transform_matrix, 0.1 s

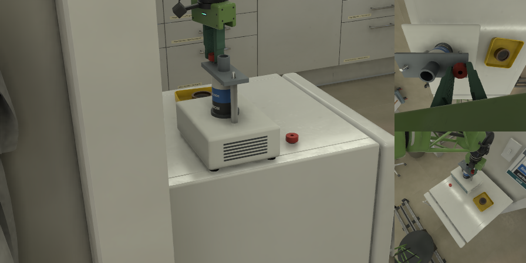R 976 -151 192, 0 0 -100, 2 -100 0, 27. Base. Camera 1713 963 627, -47 -78 -42, -84 54 -4
matrix: 1.000 0.021 0.000 0.976 0.021 -1.000 0.000 -0.151 0.000 0.000 -1.000 0.192; gripper: 0.027
base: 0.000 0.000 0.000

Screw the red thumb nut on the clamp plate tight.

matrix: 1.000 0.023 0.001 0.976 0.023 -1.000 0.000 -0.152 0.001 0.000 -1.000 0.194; gripper: 0.037
